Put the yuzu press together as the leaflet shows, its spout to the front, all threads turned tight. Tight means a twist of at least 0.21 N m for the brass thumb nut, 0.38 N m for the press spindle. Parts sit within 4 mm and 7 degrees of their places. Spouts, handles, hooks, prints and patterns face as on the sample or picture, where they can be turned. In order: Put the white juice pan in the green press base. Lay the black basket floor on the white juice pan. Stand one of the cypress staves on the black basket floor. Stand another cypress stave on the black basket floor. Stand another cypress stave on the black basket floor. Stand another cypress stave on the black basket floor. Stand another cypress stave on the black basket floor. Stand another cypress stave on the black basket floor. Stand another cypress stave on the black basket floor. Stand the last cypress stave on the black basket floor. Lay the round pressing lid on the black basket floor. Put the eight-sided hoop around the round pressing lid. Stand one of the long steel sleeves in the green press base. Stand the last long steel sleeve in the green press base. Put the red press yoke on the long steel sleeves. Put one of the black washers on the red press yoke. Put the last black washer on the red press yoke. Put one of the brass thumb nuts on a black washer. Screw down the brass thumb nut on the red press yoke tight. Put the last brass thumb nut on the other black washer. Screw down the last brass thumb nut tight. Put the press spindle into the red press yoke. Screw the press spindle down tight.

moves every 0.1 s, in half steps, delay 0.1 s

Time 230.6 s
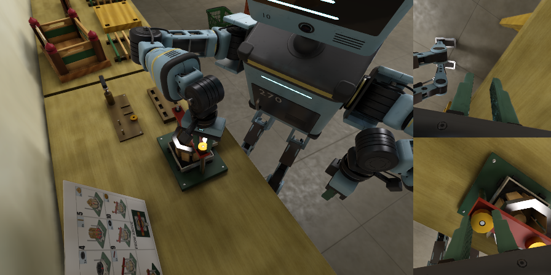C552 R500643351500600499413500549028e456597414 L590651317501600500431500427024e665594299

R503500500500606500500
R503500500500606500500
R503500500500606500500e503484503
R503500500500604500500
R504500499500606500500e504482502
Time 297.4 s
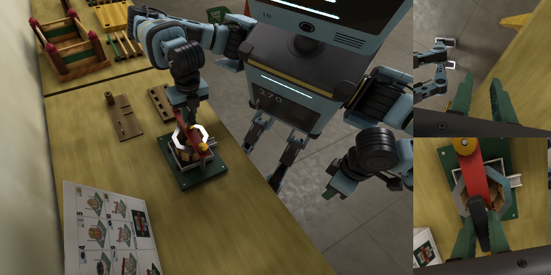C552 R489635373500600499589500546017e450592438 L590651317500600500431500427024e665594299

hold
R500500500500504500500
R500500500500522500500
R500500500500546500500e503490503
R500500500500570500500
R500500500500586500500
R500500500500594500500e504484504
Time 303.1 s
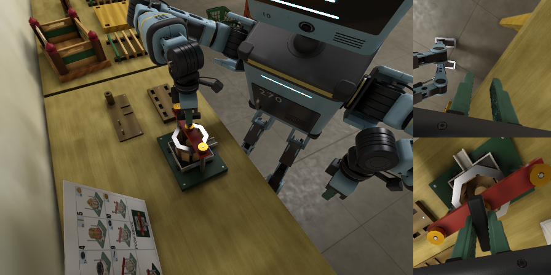C552 R489635373500600499502499400017e452584441 L590651317501600500431500427024e665594299

R501498499500478500540e501498499
R500500500501428499540
R499500501500400500540
R499500501500388500500e494516497
R500500500500386500500
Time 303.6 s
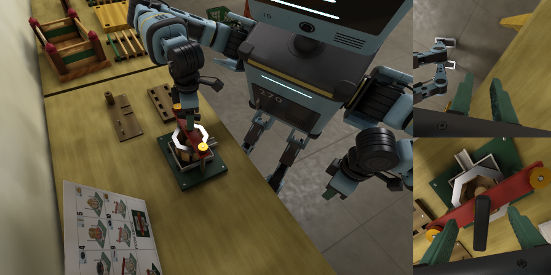C552 R489635373500600499536499407084e451586440 L590651317501600500431500427024e665594299

R501500499500386500500
R500502500500388500500e496516496
R500500500500388500500
R500500500500386500500
R500500500500386500500e496514496
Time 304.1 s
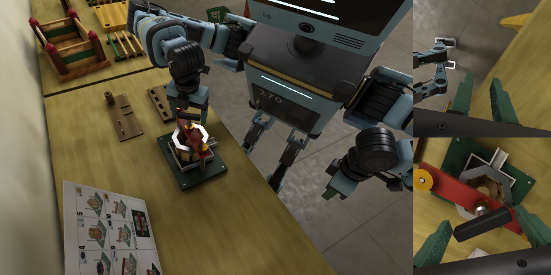C552 R489635373500600499599500485088e450591439 L590651317500600500431500427024e665594299

R500500500500388500500
R500500500500388500500
R500502500500386500460e499514493
R500500500500388500460
R500498500500396500460
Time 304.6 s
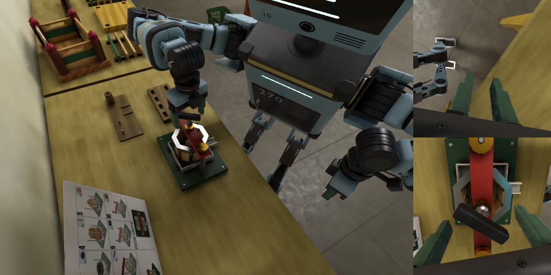C552 R489635373500600499562500579081e449594437 L590651317501600500431500427024e665594299

R500500500500434500460
R500502500500474500460
R500500500500496500460
R500500500500502500469
hold
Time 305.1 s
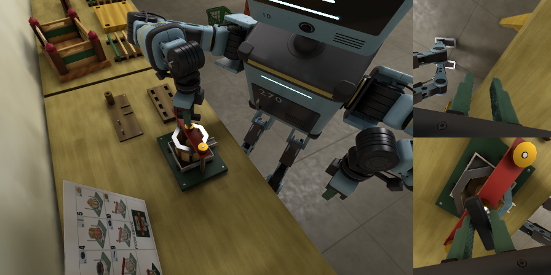C552 R489635373500600500526500596017e449596437 L590651317500600500431500427024e665594299

hold
R500500500500524500500e501490504
R500500500500550500500
R500500500500578500500
R500500500500600500500e504486502
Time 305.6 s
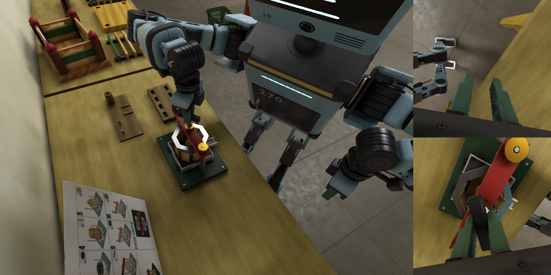C552 R489635373500600499550500587017e449594438 L590651317501600500431500427024e665594299

R500500500500612500500
R500500500500614500500e504484504
R500498500500612500500
R500498500500612500500e504484504
R500498500500612500500
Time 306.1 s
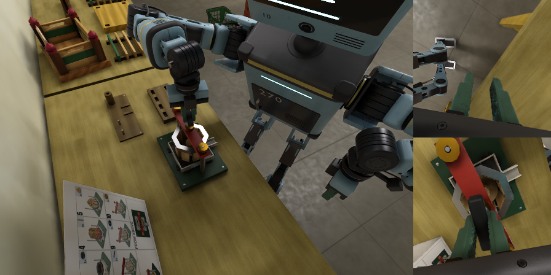C552 R489635373500600499600500503017e450590439 L590651317501600500431500427024e665594299

R500498500500614500500e507480502
R500498500500614500500
R500498500500614500500e507478504
R500498500500612500500
R501498499501612499500
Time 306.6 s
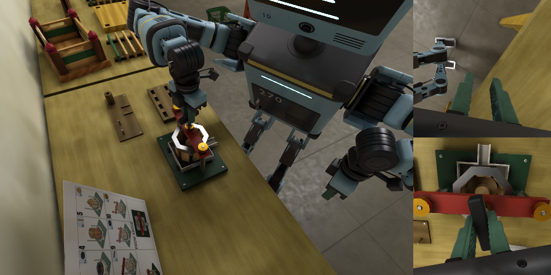C552 R489635373500600499552499415017e451586440 L590651317501600500431500427024e665594299

R501498499501614499500e507480502
R501498499500602500540
R501498499500542500540
R501498499500476500540
R500500500501426499540
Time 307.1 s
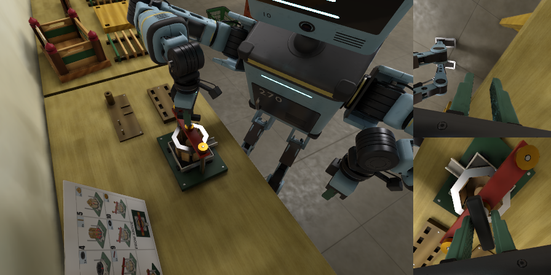C552 R489635373500600499482499402032e452583441 L590651317501600500431500427024e665594299

R499500501500400500540e496516496
R499500501500390500527
R500500500500388500500e496514496
R500500500500388500500
R500500500500386500500
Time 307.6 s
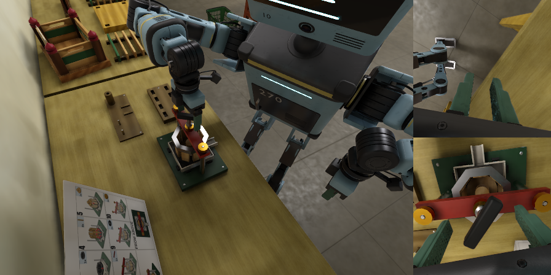C552 R489635373500600500563499423088e451587440 L590651317500600500431500427024e665594299

R500500500500386500500e496514496
R500500500500388500500
R500500500500388500500
R500502500500388500500e496514498
R500500500500386500500
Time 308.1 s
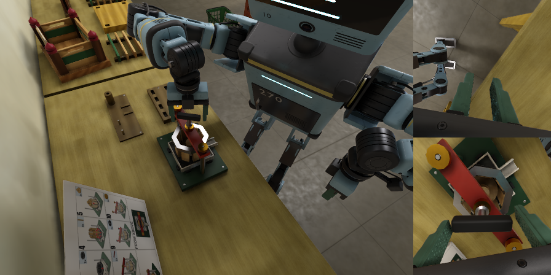C552 R489635373500600500599500516088e450592438 L590651317501600500431500427024e665594299

R500500500500386500460
R501500499500386500460e497514494
R500500500500396500460
R500500500500434500460
R500500500500476500460
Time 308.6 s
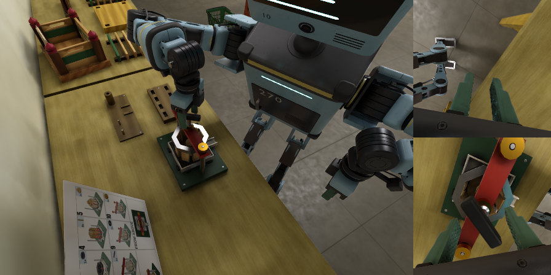C552 R489635373500600500531500595048e449596437 L590651317500600500431500427024e665594299

R500500500500496500460
hold
hold
hold
R501500499500524500500
